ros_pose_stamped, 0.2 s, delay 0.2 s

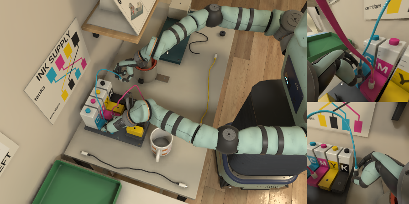R 792 -67 901, 28 53 -80, 88 -47 0, 2, tips 14 29 91, 15 50 92, 6 37 56. L 840 106 850, 49 -41 -77, -65 -76 -1, 3, tips 15 -27 91, 16 -48 91, 6 -37 54. Base. Camera 652 519 1739, 1 -50 -87, -100 -1 0
right_pose: {position: {x: 0.7916, y: -0.0671, z: 0.9007}, orientation: {x: -0.815, y: -0.486, z: -0.271, w: 0.164}}
right_gripper: {position: 0.0019}
right_thumb: {thumb_x: 0.0142, thumb_y: 0.0288, thumb_z: 0.0907}
right_index: {index_x: 0.0153, index_y: 0.0497, index_z: 0.0919}
right_middle: {middle_x: 0.0055, middle_y: 0.0370, middle_z: 0.0565}
left_pose: {position: {x: 0.8404, y: 0.1057, z: 0.8501}, orientation: {x: 0.882, y: -0.326, z: 0.320, w: 0.115}}
left_gripper: {position: 0.0025}
left_thumb: {thumb_x: 0.0148, thumb_y: -0.0273, thumb_z: 0.0910}
left_index: {index_x: 0.0160, index_y: -0.0479, index_z: 0.0915}
left_middle: {middle_x: 0.0058, middle_y: -0.0370, middle_z: 0.0542}
base: {forward: 0.0000, left: 0.0000, turn_left: 0.000}

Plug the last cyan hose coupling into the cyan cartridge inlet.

right_pose: {position: {x: 0.7921, y: -0.0669, z: 0.9005}, orientation: {x: -0.815, y: -0.486, z: -0.270, w: 0.164}}
right_gripper: {position: 0.0000}
right_thumb: {thumb_x: 0.0144, thumb_y: 0.0318, thumb_z: 0.0895}
right_index: {index_x: 0.0157, index_y: 0.0472, index_z: 0.0908}
right_middle: {middle_x: 0.0055, middle_y: 0.0369, middle_z: 0.0560}
left_pose: {position: {x: 0.8367, y: 0.1086, z: 0.8481}, orientation: {x: 0.882, y: -0.326, z: 0.320, w: 0.115}}
left_gripper: {position: 0.0000}
left_thumb: {thumb_x: 0.0151, thumb_y: -0.0362, thumb_z: 0.0870}
left_index: {index_x: 0.0170, index_y: -0.0408, index_z: 0.0874}
left_middle: {middle_x: 0.0058, middle_y: -0.0378, middle_z: 0.0540}
